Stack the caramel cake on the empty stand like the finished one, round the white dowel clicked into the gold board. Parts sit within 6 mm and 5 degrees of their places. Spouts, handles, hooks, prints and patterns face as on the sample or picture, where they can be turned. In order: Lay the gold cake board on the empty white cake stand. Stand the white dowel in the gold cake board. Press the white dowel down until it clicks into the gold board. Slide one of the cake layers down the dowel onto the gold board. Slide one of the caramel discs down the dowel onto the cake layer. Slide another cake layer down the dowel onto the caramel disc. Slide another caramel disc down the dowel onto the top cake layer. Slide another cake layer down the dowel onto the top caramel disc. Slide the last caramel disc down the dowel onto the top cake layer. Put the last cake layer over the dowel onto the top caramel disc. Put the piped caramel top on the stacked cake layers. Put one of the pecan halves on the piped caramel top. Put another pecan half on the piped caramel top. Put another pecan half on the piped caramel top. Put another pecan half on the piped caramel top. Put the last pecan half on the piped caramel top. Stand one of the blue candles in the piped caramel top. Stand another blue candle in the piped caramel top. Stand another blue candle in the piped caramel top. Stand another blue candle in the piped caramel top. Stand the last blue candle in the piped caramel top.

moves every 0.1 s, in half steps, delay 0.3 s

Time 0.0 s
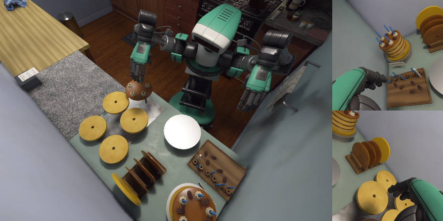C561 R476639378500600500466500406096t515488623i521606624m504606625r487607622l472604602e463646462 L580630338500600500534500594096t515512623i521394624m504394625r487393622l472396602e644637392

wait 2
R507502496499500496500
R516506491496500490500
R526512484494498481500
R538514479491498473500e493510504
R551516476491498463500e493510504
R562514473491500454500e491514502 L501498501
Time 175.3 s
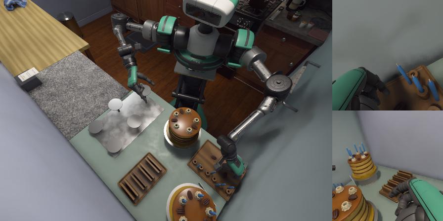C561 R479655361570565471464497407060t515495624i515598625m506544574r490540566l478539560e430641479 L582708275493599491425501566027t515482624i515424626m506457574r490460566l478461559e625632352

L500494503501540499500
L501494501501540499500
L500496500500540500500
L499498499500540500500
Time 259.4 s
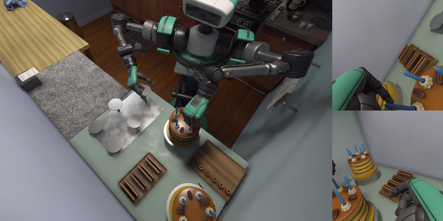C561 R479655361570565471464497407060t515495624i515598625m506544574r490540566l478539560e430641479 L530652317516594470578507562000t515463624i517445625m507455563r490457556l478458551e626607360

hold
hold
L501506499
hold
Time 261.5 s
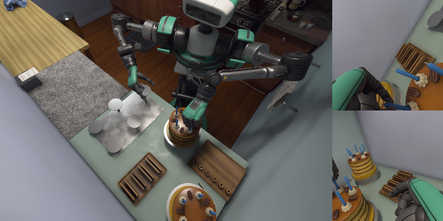C561 R479655361570565471464497407060t515495624i515598625m506544574r490540566l478539560e430641479 L530656317516594470578507562000t515462623i516444625m507455563r490457556l478458551e626609360

Lt500502499
Lt501505500i500495500m500500502r500501501l500501501
Lt501506501m500501505r500503503l500500503
L500496500t501507501i499494500m500501504r500502506l500502505
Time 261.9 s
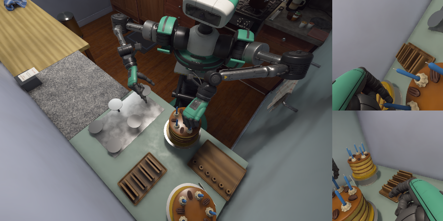C561 R479655361570565471464497407060t515495624i515598625m506544574r490540566l478539560e430641479 L530656317516594470578507562000t514464623i516442625m507455563r490457556l478458551e626608360

L501488501t500510501i499491500m500503505l500501503
L501476501t500514500i499486500m500502504r500500503l501502505
L504462502500502500500t500514500i499486500r500500502l501501503
L517454504501506501500i500491500m499498504r500500502l501501503
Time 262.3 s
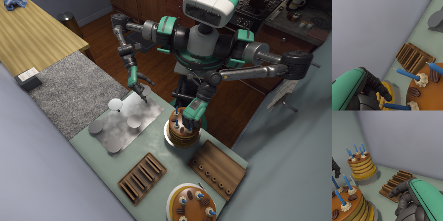C561 R479655361570565471464497407060t515495624i515598625m506544574r490540566l478539560e430641479 L530655317516594470578507562011t515472624i515434625m507457568r490460561l478460555e626608360

L541460509506512503500r500500502
L564470515510516505500r500500502l500500501
L581478518511522506500r500500502e586528530
L590480519511526506500e592534539
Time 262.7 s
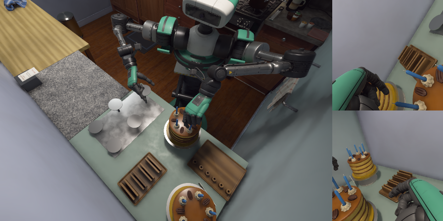C561 R479655361570565471464497407060t515495624i515598625m506544574r490540566l478539560e430641479 L533647318514595471581507559031t515485624i515421625m506457573r490460564l479461559e630608362

L591482520513526505500
L591482520513526505500
L588484520513526505500
L580486517513522505500
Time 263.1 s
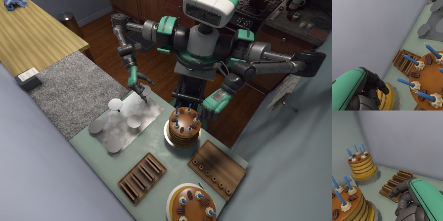C561 R479655361570565471464497407060t515495624i515598625m506544574r490540566l478539560e430641479 L550643322505597476589506545032t515486624i515421625m506456574r490460566l479461559e649615370

L560490513508516503500
L536492507507510502500
L514496504
L503498500501502499500
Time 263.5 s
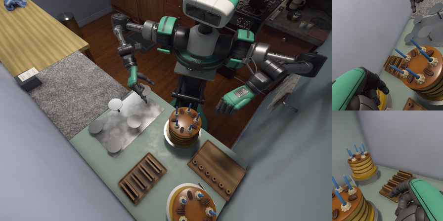C561 R479655361570565471464497407060t515495624i515598625m506544574r490540566l478539560e430641479 L566640326498598483595507531032t515486624i515421625m506456574r490460566l479461559e660623377

hold
L500500500500500500500
hold
hold
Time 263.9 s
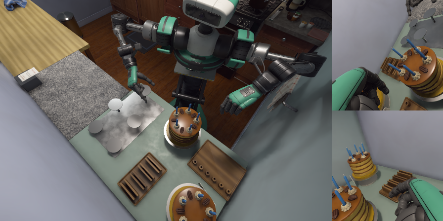C561 R479655361570565471464497407060t515495624i515598625m506544574r490540566l478539560e430641479 L568640327498599484596507528032t515486624i515421625m506456574r490460566l479461559e661624378

hold
hold
hold
hold
hold
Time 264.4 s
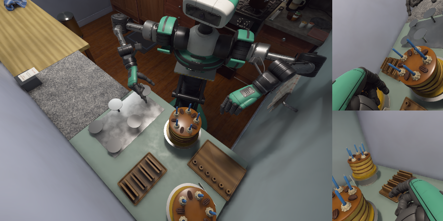C561 R479655361570565471464497407060t515495624i515598625m506544574r490540566l478539560e430641479 L568640327497599484596507528032t515486624i515421625m506456574r490460566l479461559e661624378

hold
hold
hold
hold
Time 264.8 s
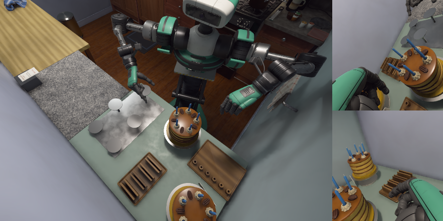C561 R479655361570565471464497407060t515495624i515598625m506544574r490540566l478539560e430641479 L568640327497599484596507528032t515486624i515421625m506456574r490460566l479461559e661624378

done
